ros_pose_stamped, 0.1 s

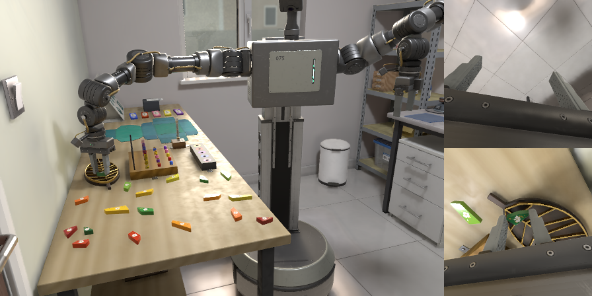R 386 -758 58, 0 0 -100, -26 -96 0, 35. L 384 330 238, 0 0 -100, -66 75 0, 110. Base. Camera 1510 -354 515, -94 3 -33, 4 100 -3
right_pose: {position: {x: 0.3861, y: -0.7580, z: 0.0582}, orientation: {x: 0.991, y: -0.133, z: -0.002, w: 0.001}}
right_gripper: {position: 0.0351}
left_pose: {position: {x: 0.3839, y: 0.3302, z: 0.2376}, orientation: {x: 0.351, y: -0.936, z: 0.001, w: 0.000}}
left_gripper: {position: 0.1100}
base: {forward: 0.0000, left: 0.0000, turn_left: 0.000}

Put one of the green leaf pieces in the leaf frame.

right_pose: {position: {x: 0.3862, y: -0.7581, z: 0.0550}, orientation: {x: 0.991, y: -0.133, z: -0.002, w: 0.001}}
right_gripper: {position: 0.0272}
left_pose: {position: {x: 0.3835, y: 0.3303, z: 0.2377}, orientation: {x: 0.351, y: -0.936, z: 0.001, w: 0.000}}
